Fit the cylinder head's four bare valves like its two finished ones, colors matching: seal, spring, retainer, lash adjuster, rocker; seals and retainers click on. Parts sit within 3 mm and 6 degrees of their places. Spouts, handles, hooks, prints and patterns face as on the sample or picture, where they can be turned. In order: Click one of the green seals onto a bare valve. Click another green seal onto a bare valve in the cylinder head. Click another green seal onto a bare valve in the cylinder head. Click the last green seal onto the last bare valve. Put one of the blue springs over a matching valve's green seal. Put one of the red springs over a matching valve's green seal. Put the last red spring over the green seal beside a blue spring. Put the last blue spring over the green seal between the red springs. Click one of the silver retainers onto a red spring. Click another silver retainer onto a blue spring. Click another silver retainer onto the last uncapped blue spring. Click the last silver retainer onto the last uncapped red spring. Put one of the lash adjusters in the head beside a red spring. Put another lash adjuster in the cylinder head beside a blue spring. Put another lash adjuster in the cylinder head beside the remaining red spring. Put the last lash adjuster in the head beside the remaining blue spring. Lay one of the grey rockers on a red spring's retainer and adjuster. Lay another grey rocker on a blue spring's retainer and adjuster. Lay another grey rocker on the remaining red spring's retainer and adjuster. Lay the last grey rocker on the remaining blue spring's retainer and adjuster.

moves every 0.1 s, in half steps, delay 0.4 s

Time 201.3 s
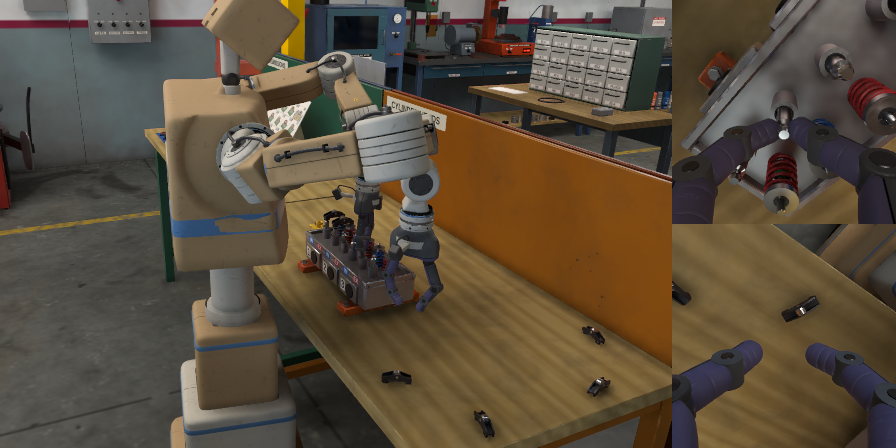C522 R539641501500600500417500556028t500478646i500522646e521557454 L522657596498600499533502594004t500511645i500490646e503561640

hold
Li500509496
Lt500496499i500505499
Lt500501500i500499500
Lt500503500i500498500
Lt500505500i500496500
Li500496500
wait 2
Ri500499500 Lt500501500i500498500
R504500496500496500500t500502499i500496499 L496480504t500502500
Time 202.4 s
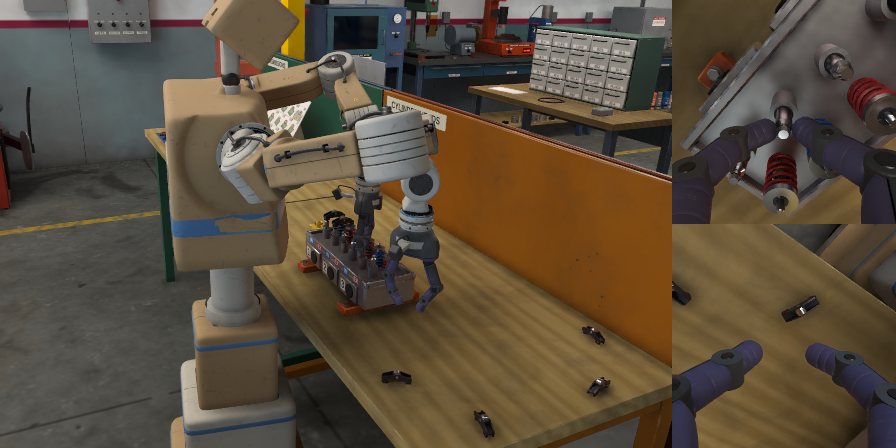C522 R539641501500600500417500556028t500478646i500522646e521557454 L522657596498600499533502594012t500515645i500487646e503561640

R517504487500488500500t500506498i500491497e498500498 L495452508i500498500
R532522476500476500500t500503500i500496499 L494444534
R546548469500466498500t500499501i500502501 L491454576
R555566462500462498500 L485466603
R559570460500460498500 L479474611
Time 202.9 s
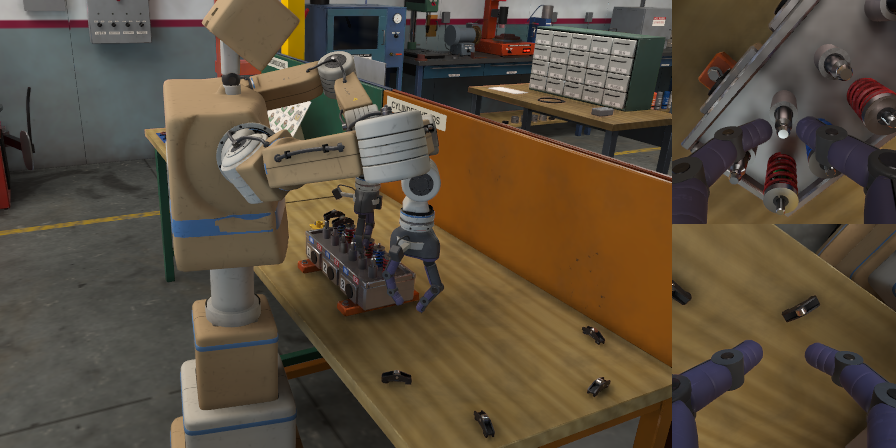C522 R540642500500600500416500554025t500479645i500520646e520557454 L522654596498600499533502594017t500517645i500484646e502558641

R561572456500460498500 L471480610502500500500e456480589
R559572456500460498500e519548509 L465482608e450482585
R557572456498458496500e521556513 L459484606502500500500e442486584
R557572458500458496500e523550520 L453488603
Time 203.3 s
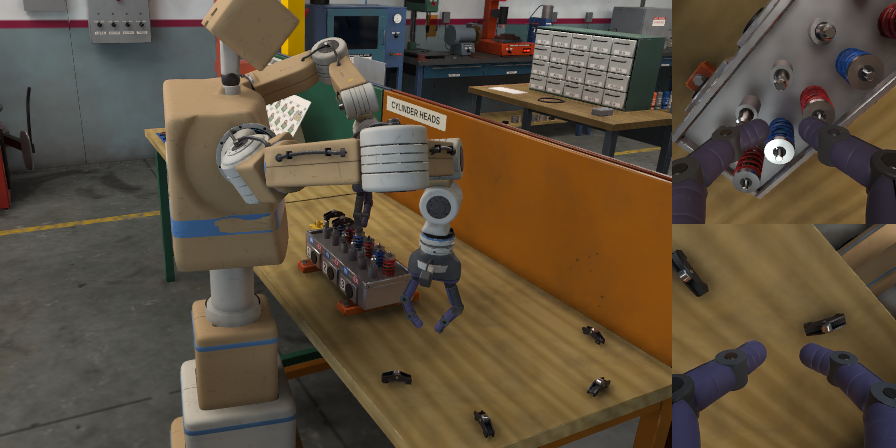C522 R551653493499600500405499532024t500479646i500520646e522564453 L520645613499600499533502594018t500518646i500483646e495552660

R555564462500462496500e524544524 L447490601
R550554465500466496500e522544528 L443492602502500500500
R534532478500478496500e515530521 L439496598
R513514491498490498500 L435498596
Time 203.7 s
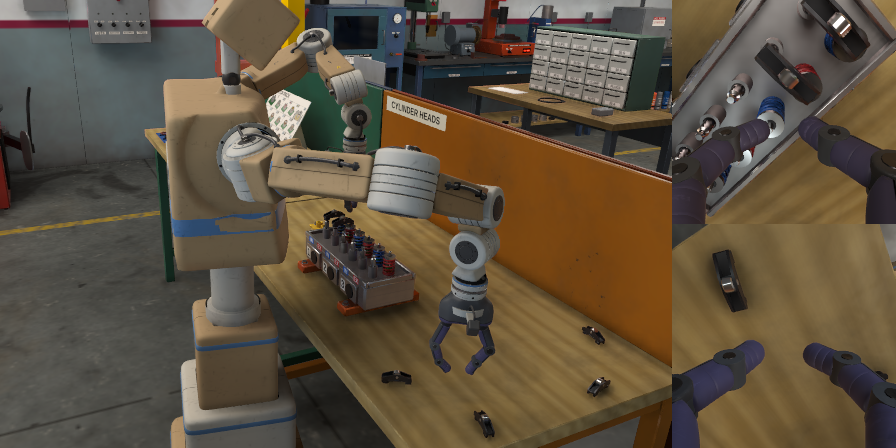C522 R564669483499600500400499502025t500479646i500520646e527574456 L513642636499600499533501594018t500518646i500483646e482549679

L436500584
L445504569
R498496500 L463504546502500500500
L485500519
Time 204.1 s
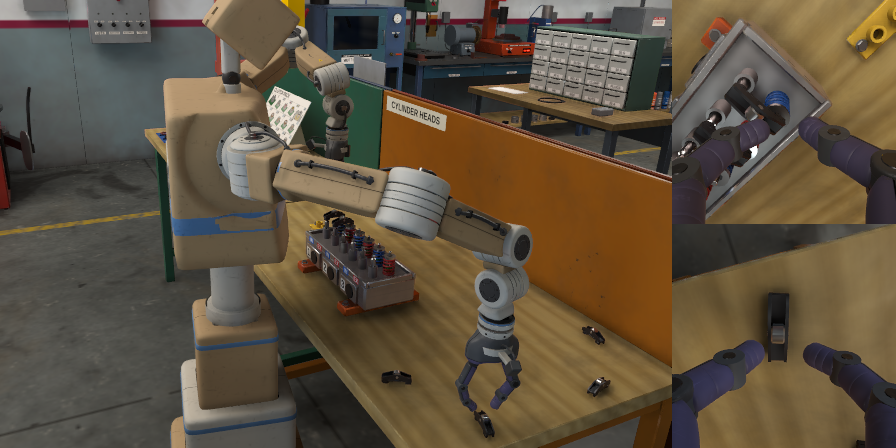C522 R573680477499600500402500481025t500479646i500520646e530580460 L501641657500600499533501594018t500518646i500483646e463551695

hold
hold
hold
L496498500
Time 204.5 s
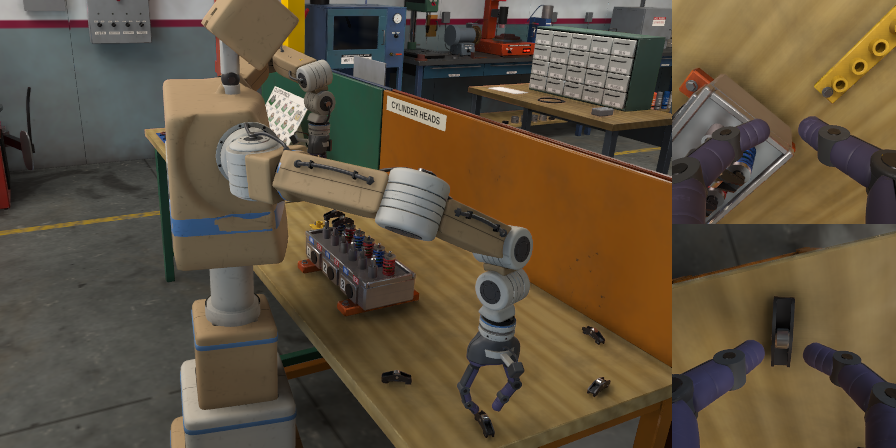C522 R573680477500600499402500481025t500479646i500520646e530580460 L491642670500600499533501594018t500518646i500483646e451556702

hold
R496496502
L496498500
hold
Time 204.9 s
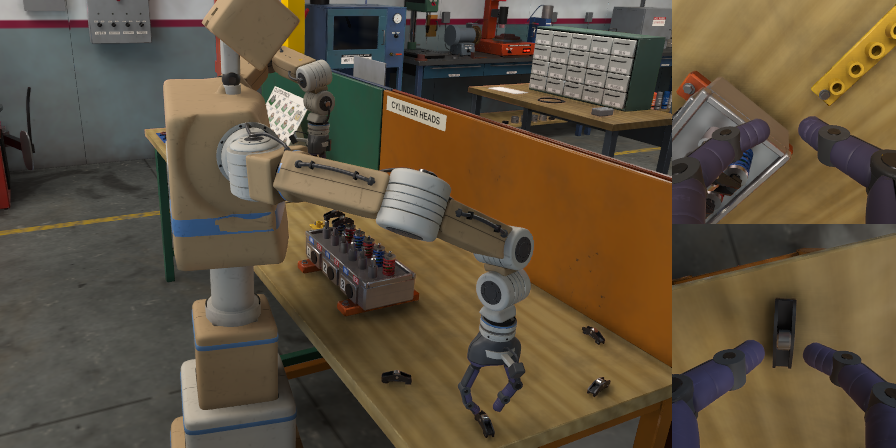C522 R573680477500600499402500481025t500479646i500520646e530580460 L491642670500600500533500594018t500518646i500483646e452556702

hold
R496500500
R498514500502502500500
R498528500502504500500
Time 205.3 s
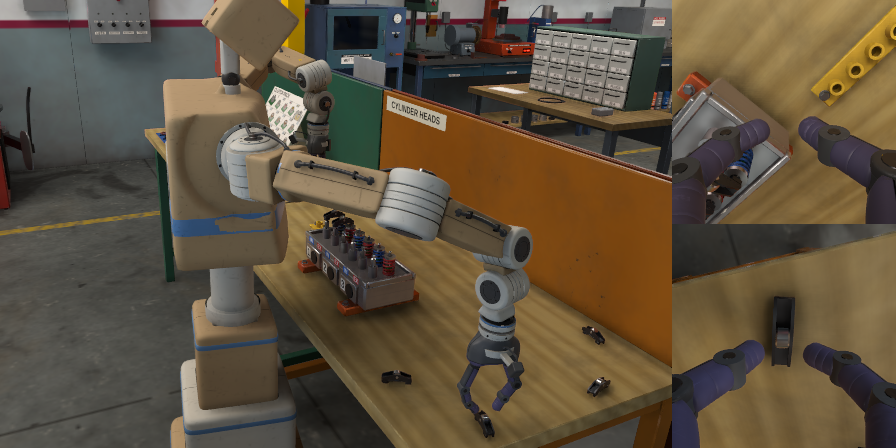C522 R573680477500600499402500481025t500479646i500520646e530580460 L491642670500600500533500594018t500518646i500483646e452556702

R498530500t500504499i500494498
R498524500t500502500i500498500
R498512502t500504499i500493498
Rt500499501i500502501
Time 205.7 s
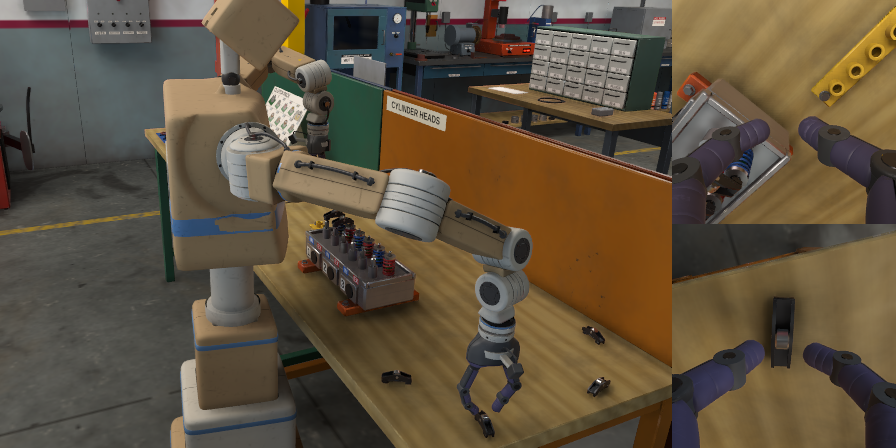C522 R573682477500600500402500482025t500479646i500520646e530582461 L491642670500600500533500594018t500518646i500483646e452556702

Rt500504499i500494498
Rt500503500i500498501
Rt500504500
Rt500499500i500503501
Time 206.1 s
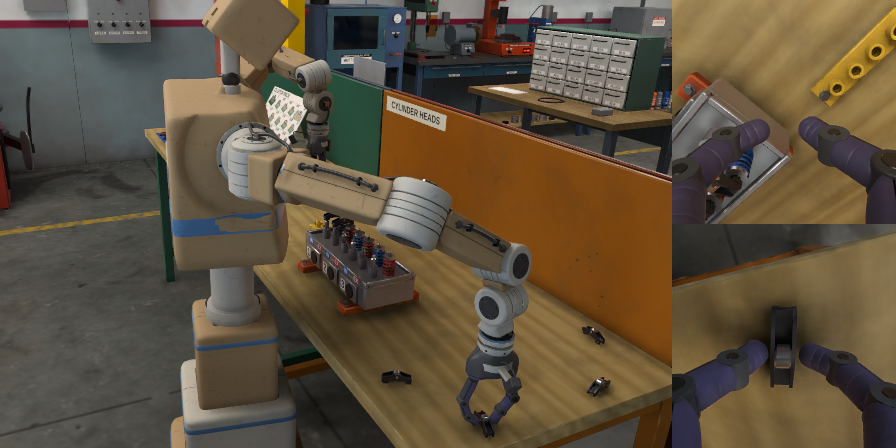C522 R573687477500600500402500482018t500482645i500516645e531584462 L491642670500600500533500594018t500518646i500483646e452556702

Rt500503499i500495498
Rt500508497i500488495 L498498500
Rt500513495i500481492
Ri500483493
hold
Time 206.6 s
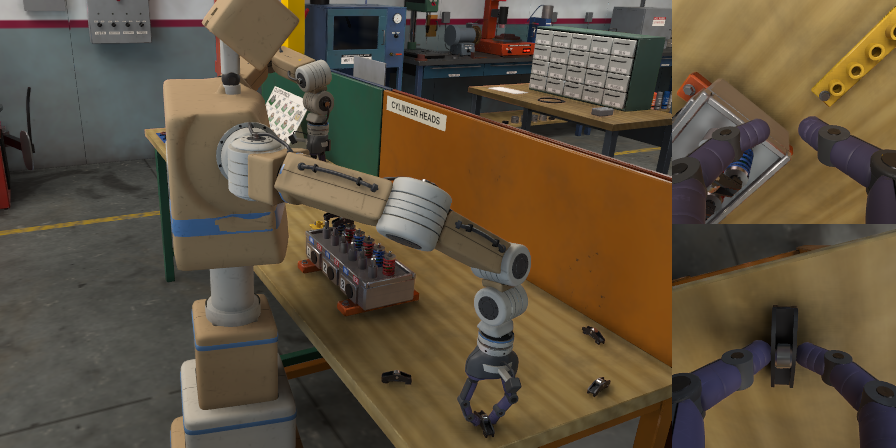C522 R573687477500600500402500482015t500484646i500516646e531584462 L491642670500600500533500594018t500518646i500483646e452556702

hold
R493478514500494500500
R488460529500486500500
R476452555500474500500
R469452580500462500500
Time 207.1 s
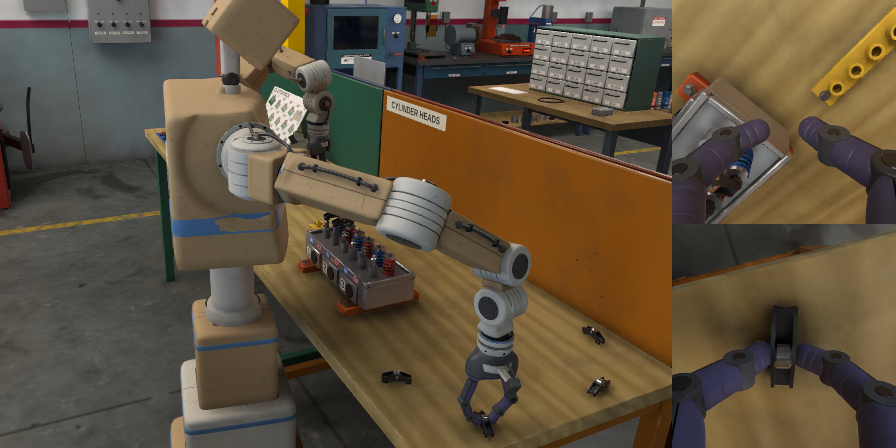C522 R573687477500600500402500482011t500486645i500513645e531584462 L491642670500600500533500594018t500518646i500483646e452556702

R464452592500458500500
R464454592500456502500
R466456590500456502500
R464458592502454500500
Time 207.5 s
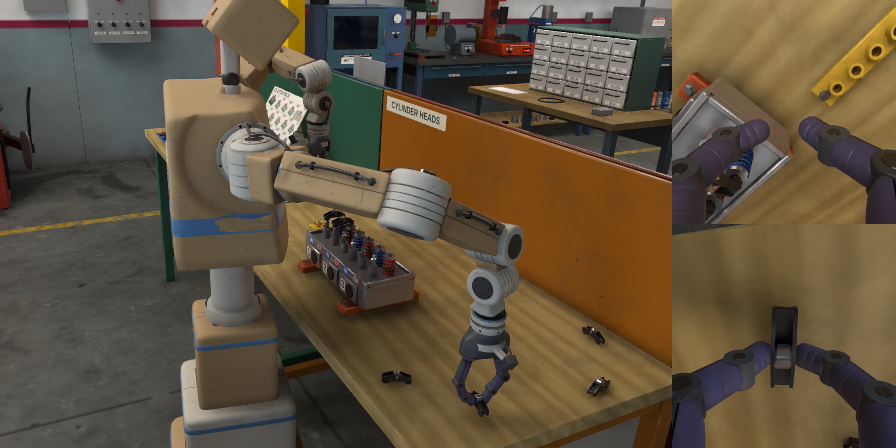C522 R569678488500600500406500465011t500486645i500513645e531579462 L491642670500600500533500594018t500518646i500483646e452556702

R462460594502454500500e521470551
R464460592500456502500
R464460592500456502500
R464460592500456500500
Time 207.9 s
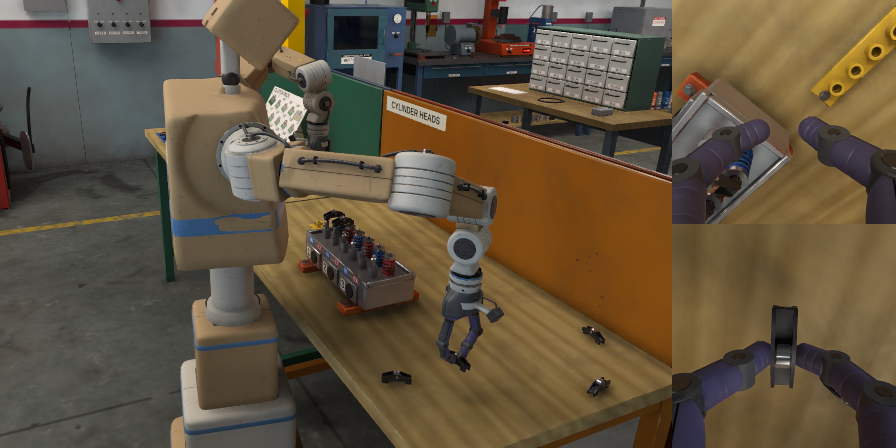C522 R562669508501600500423500436011t500486645i500513645e534574469 L491642670500600500533500594018t500518646i500483646e452556702

R464462592502454500500
R464464592502454502500
R462464594500454502500
R464464594500454500500
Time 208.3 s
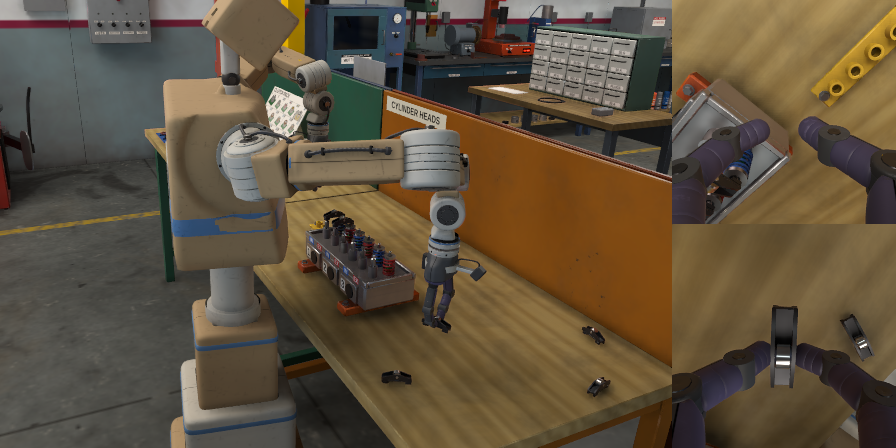C522 R554661528500600500449500414011t500486645i500513645e539567483 L491642670500600500533500594018t500518646i500483646e452556702

R464466594502454500500e492472588
R464468592502456500500
R464470592502454500500
R464474590500454500500
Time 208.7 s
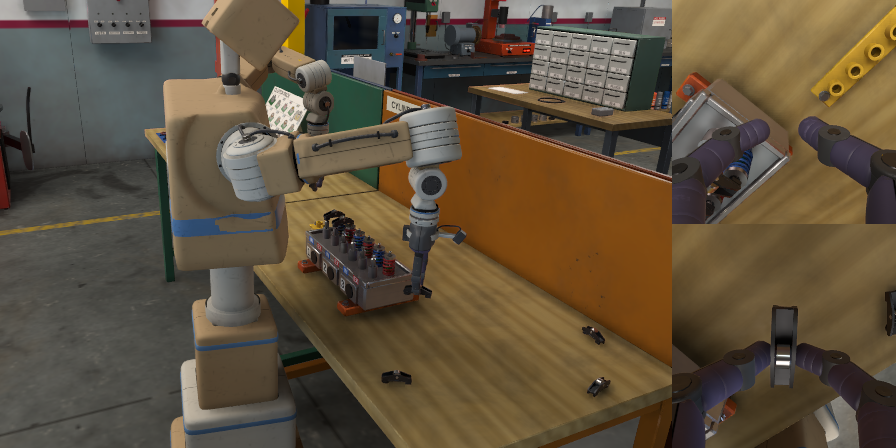C522 R547654549500600499481499402011t500486645i500513645e540562500 L491642670500600500533500594018t500518646i500483646e452556702

R464478592500454500500
R462486592502454500500
R469502574502464500500
R479514549502474500500
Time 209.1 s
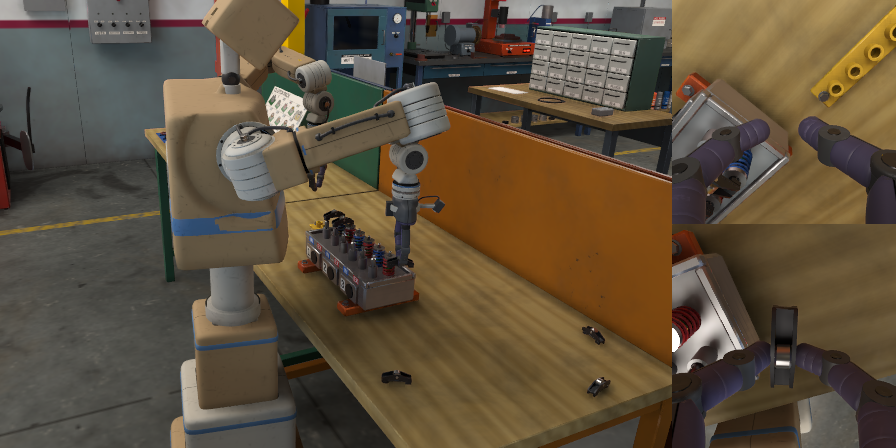C522 R539648569500600499515500401011t500486645i500513645e536557519 L491642670500600500533500594018t500518646i500483646e452556702

R490512523
R498502504502496498500
R498498496
hold
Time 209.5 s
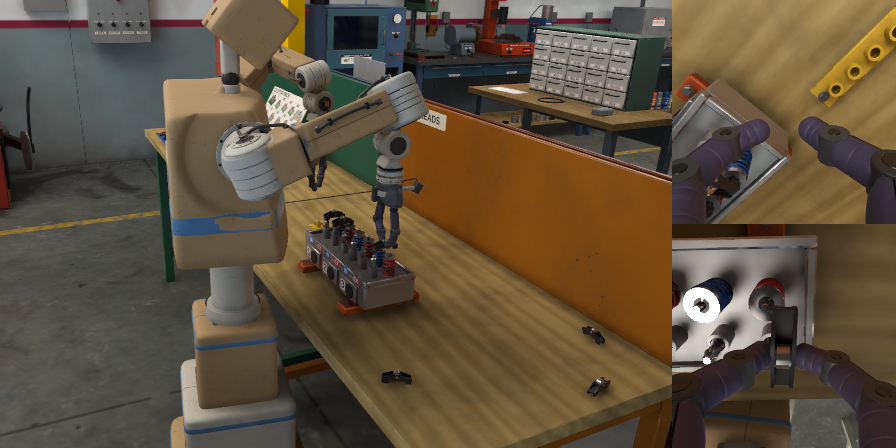C522 R533648586499600499542500409011t500486645i500513645e529558535 L491642670500600500533500594018t500518646i500483646e452555701

hold
R496504496
R494512494502502502500
R494514494
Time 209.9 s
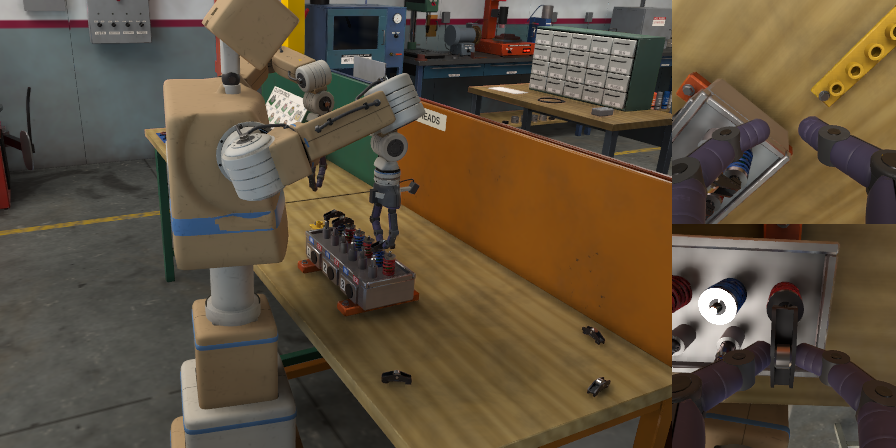C522 R533649587500600500544500410011t500486645i500513645e529558536 L491642670500600500533500594018t500518646i500483646e452555701

R496512494502500500500
R498506496
hold
hold
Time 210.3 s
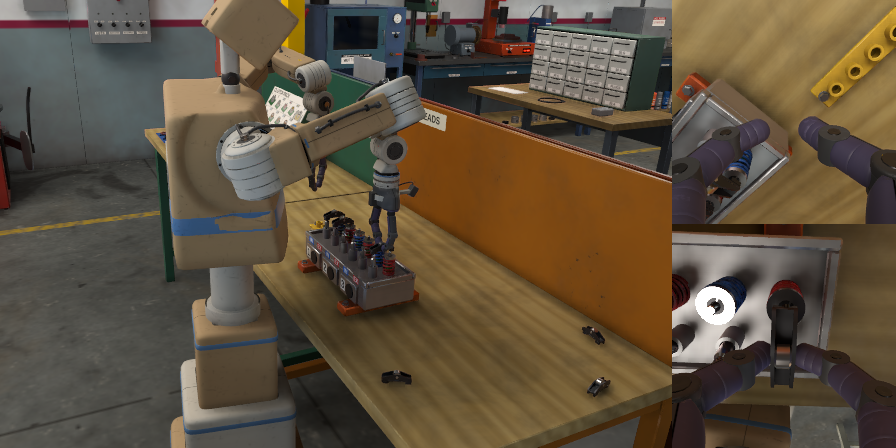C522 R532651586499600501543501410011t500486645i500513645e530560535 L491642670500600500533500594018t500518646i500483646e452556701

hold
hold
R498498496
R500500494
hold
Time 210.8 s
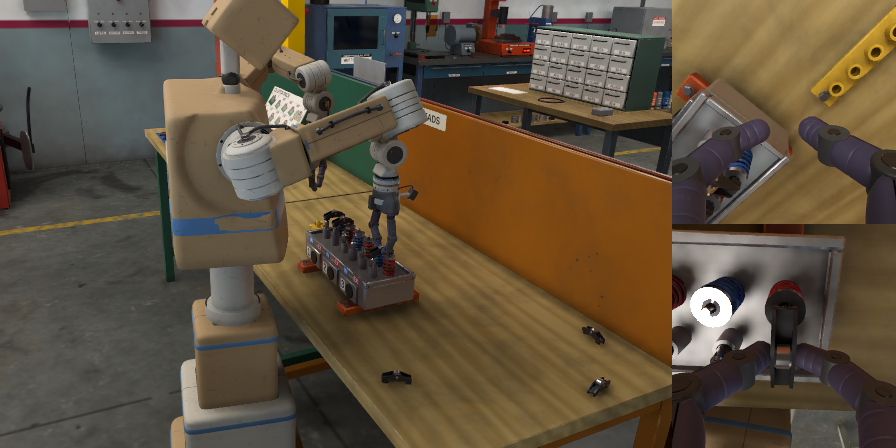C522 R532652586499600501543501410011t500486645i500513645e530560535 L491642670500600500533500594018t500518646i500483646e452556701

R498498494
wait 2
R498500496t500507498i500491497
Rt500501500i500498500
Rt500498500i500502500
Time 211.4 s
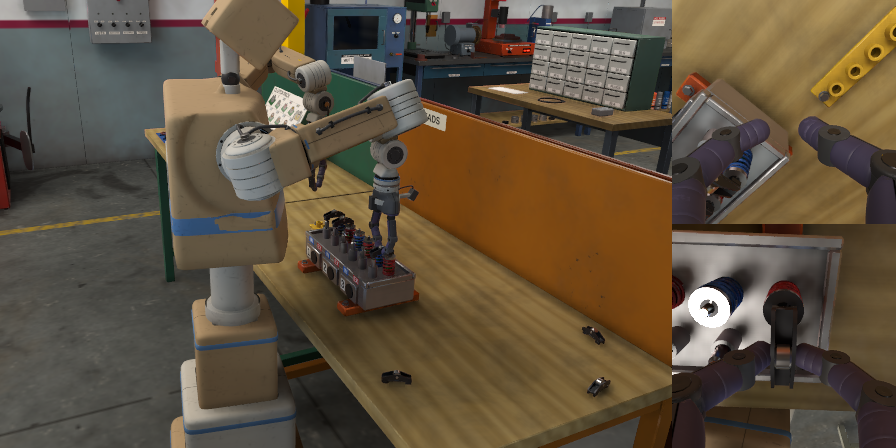C522 R532652586499600501543501410011t500486645i500513645e530560535 L491642670500600500533500594018t500518646i500483646e452556701

Rt500498500i500503500
hold
Ri500501500
R498486498
R498462496
R499446482500502500500t500498500i500503500
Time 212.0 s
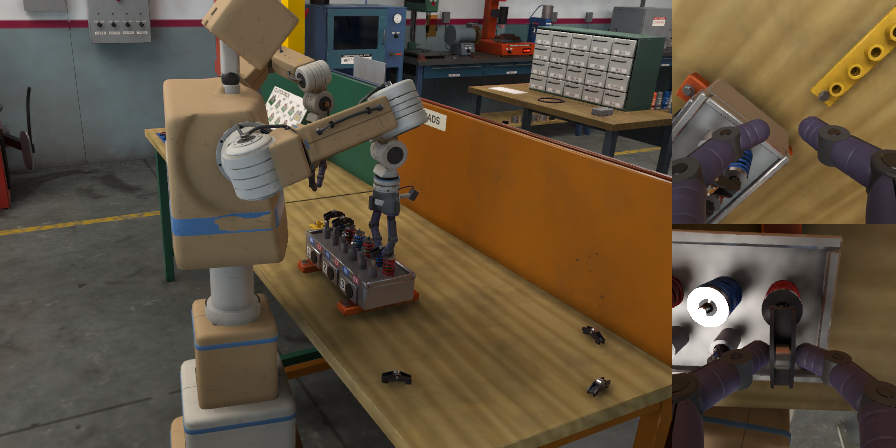C522 R532653586499600501543501410015t500483645i500515645e530561535 L491642670500600500533500594018t500518646i500483646e452556701

R499452448500510500500t500497500i500504500
R502474414500516500500t500497500i500504501
R505504398500518500500t500497500i500503501
R505526398498518500500i500502501
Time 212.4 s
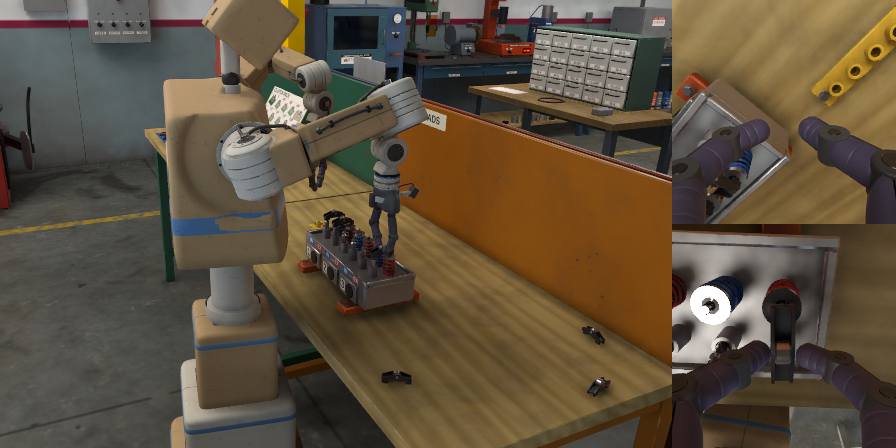C522 R532648585500600501543501410016t500483645i500516645e530556533 L491642670500600500533500594018t500518646i500483646e452556701

R503536400498518502500
R503542400498518502500e517520423
R503544402498518500500i500501500e513524423
R502546404500518500500e509534420
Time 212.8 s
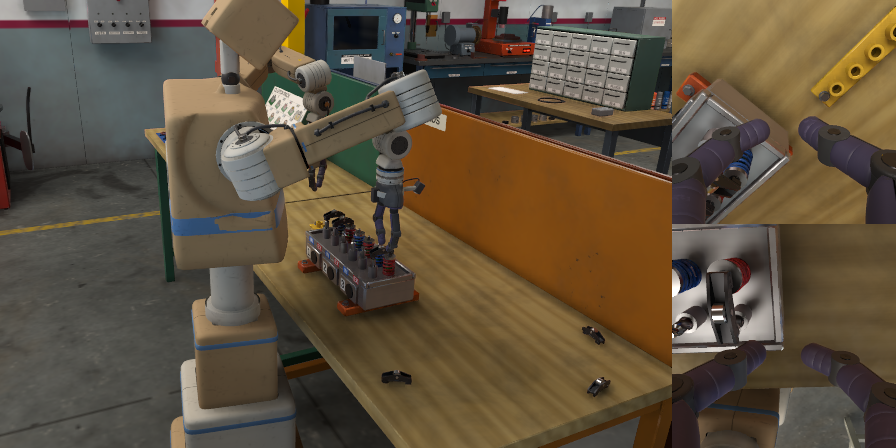C522 R534645568500600502533501406024t500479646i500520646e536556515 L491642670500600500533500594018t500518646i500483646e452556701

R502548406500516500500e505538420
R502552406498516500500e499534426
R502552408498516500500e493536425
R504552410498516500500
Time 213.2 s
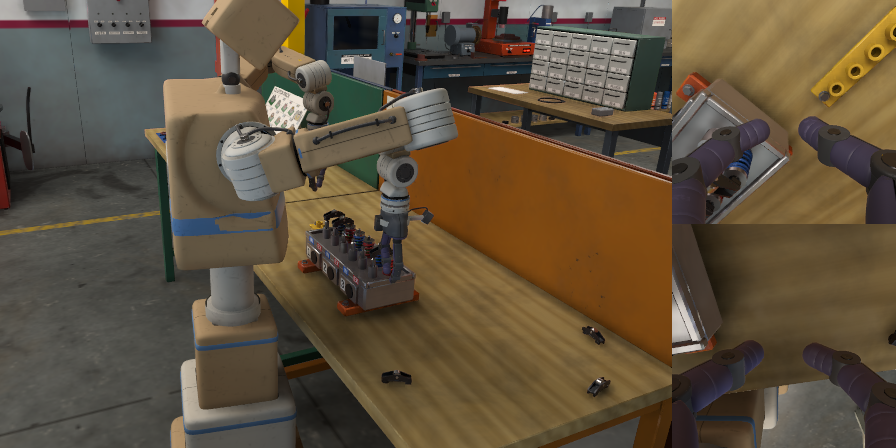C522 R534655547500600501520501402025t500478646i500520647e539561496 L491642670500600500533500594018t500518646i500483646e452556702

R504556410500516500500
R504556416500514498500
R501550430498512498500
R501538452498510500500e483538461 Le506500498
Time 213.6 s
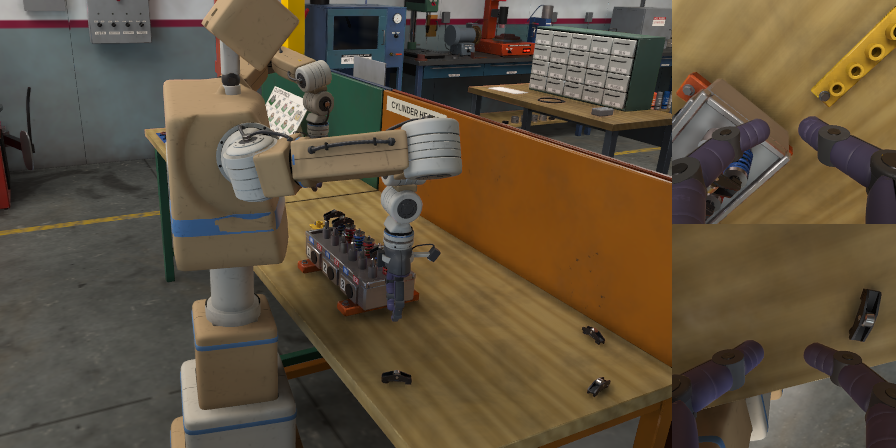C522 R535666527500600500507500400026t500478646i500521647e538570479 L491642670500600500533500594018t500518646i500483646e451556702

R500520476
hold
R498496500500500498500
hold
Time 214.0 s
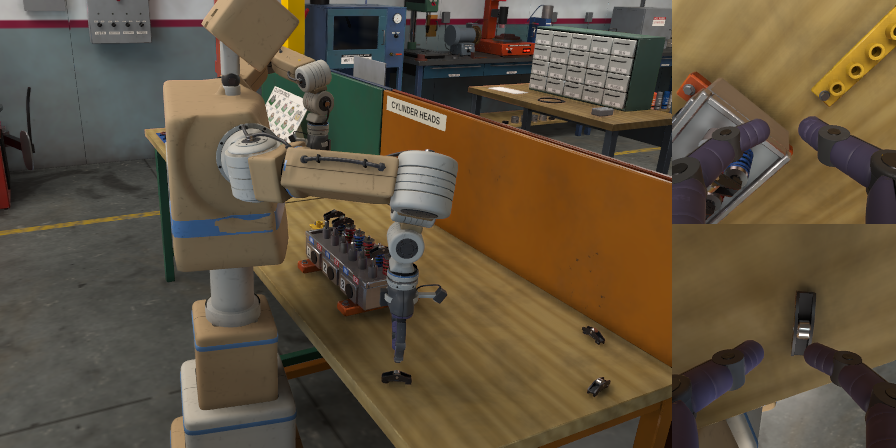C522 R536678511500600500497500400026t500478646i500521647e533579466 L491642670500600500533500594018t500518646i500483646e452556702

hold
hold
hold
R500498504
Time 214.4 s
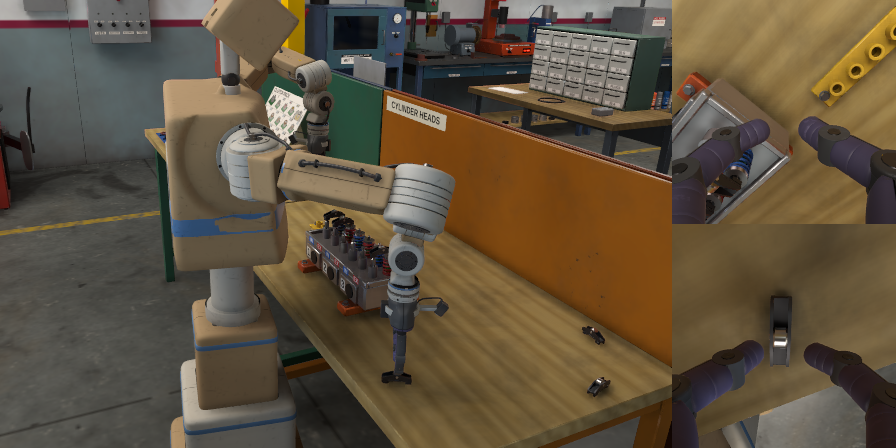C522 R536680509500600500496500400026t500478646i500521647e533580465 L491642670500600500533500594018t500518646i500483646e452556702

hold
hold
hold
R496512500
R496528500t500503500i500497500
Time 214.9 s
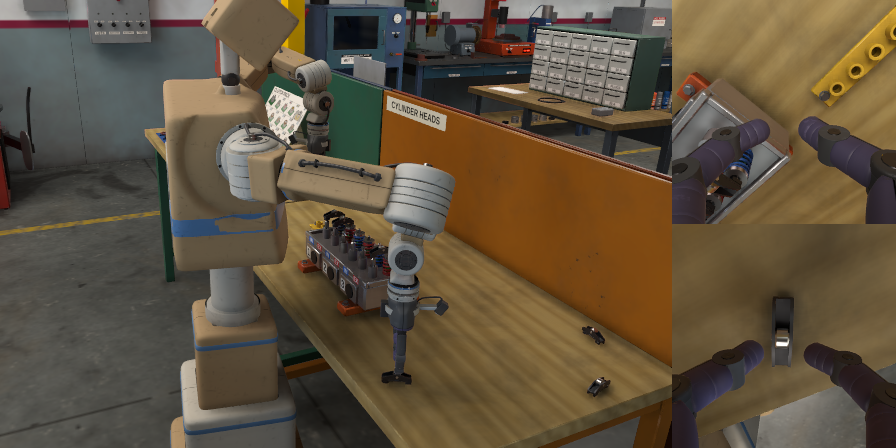C522 R537680509500600500496500400026t500478646i500521647e533580465 L491642670500600500533500594018t500518646i500483646e452556702

R498530500i500495499
R498524498i500498500
R496512498t500503499i500494498
R498504500t500499500i500501500
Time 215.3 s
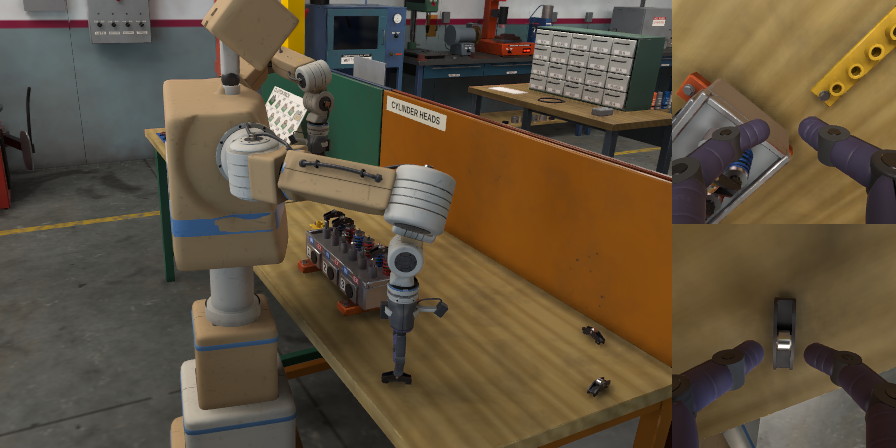C522 R536683509500600500496500400025t500479646i500521647e533582466 L491642670500600500533500594018t500518646i500483646e452556702

Rt500500501
Rt500503501i500498501
hold
Rt500505500
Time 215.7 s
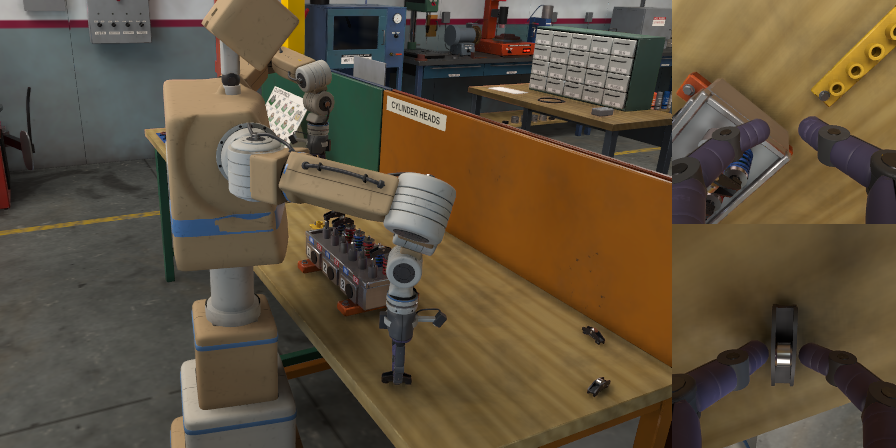C522 R536687509500600500496500400017t500482645i500516645e534584467 L491642670500600500533500594018t500518646i500483646e452556702

Rt500505500i500496500
Rt500502499i500497499
Rt500507497i500489496
Rt500511495i500482492
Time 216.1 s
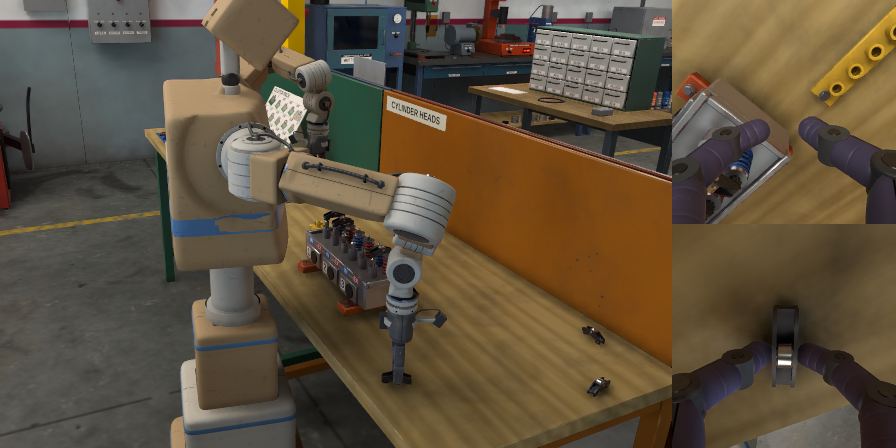C522 R536687510500600500496500400014t500485646i500515647e534584467 L491642670500600500533500594018t500518646i500483646e452556702

Rt500512494i500481491
Rt500513495i500481492
hold
hold
R498472498i500481492
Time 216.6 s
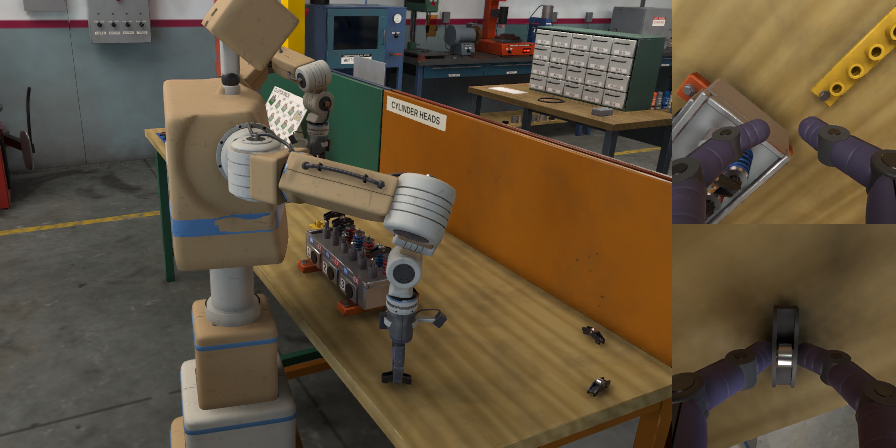C522 R536687509500600500496500400011t500486646i500514646e534584467 L491642670500600500533500594018t500518646i500483646e452556702

R498446500
R498422500
R498412500
R498420498
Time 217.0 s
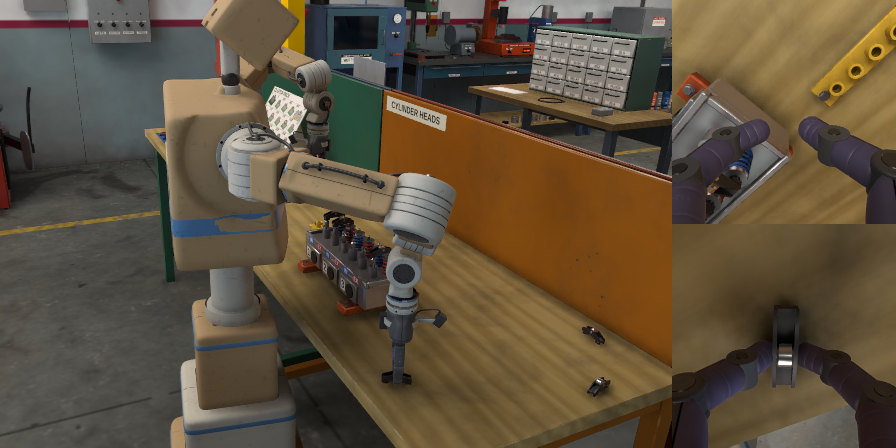C522 R536685509500600500496500400010t500487646i500514646e533583466 L491642670500600500533500594018t500518646i500483646e452556702

R500436498
R500464500
R498488500
hold
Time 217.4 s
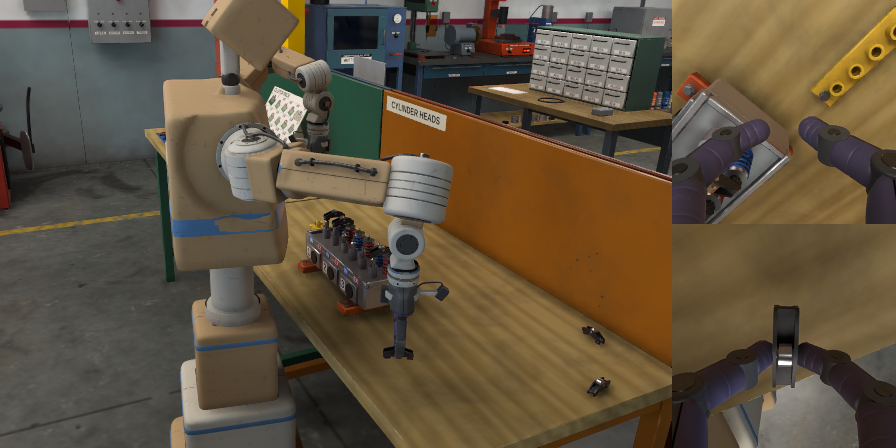C522 R536668509501600500496500400010t500487646i500514646e531573463 L491642670500600500533500594018t500518646i500483646e452556702

hold
hold
hold
B499497506
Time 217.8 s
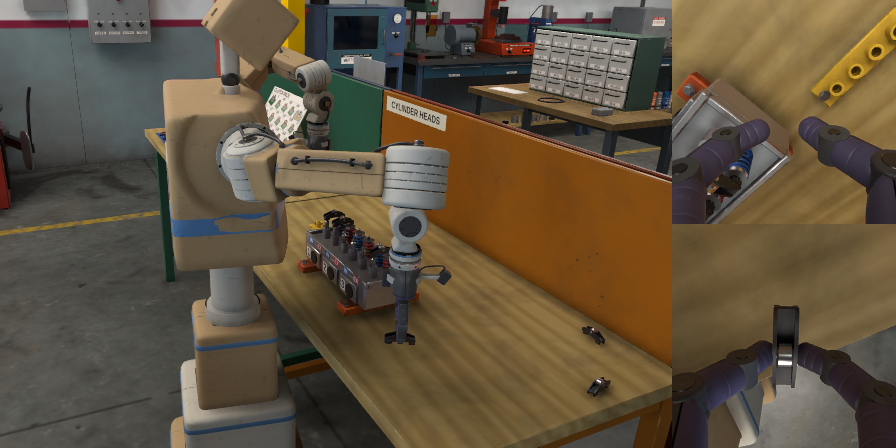C522 R536664509500600500496500400010t500487646i500514646e531571462 L491642670500600500533500594018t500518646i500483646e452556702

B499493517
B498488530
B497483542
B496479552
B496476561
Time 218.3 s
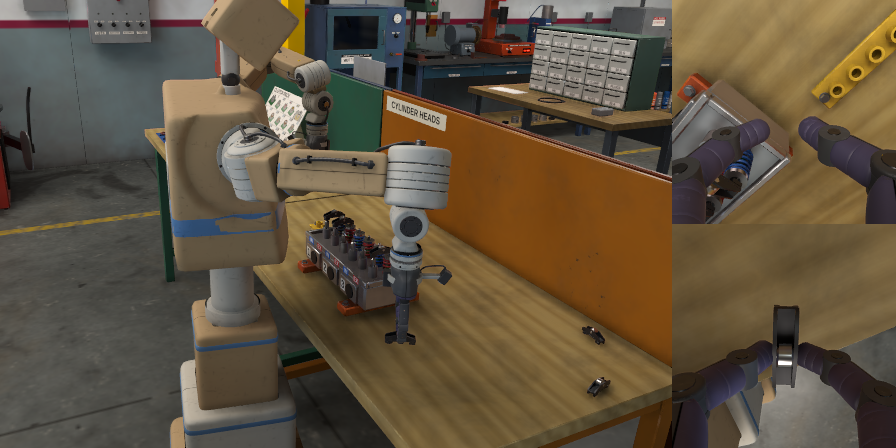C522 R538664510500600500498500400010t500487646i500514646e533571463 L489642670500600500531500595018t500518646i500483646e449556700

B496472569
B496470574
B495469576
B495468578
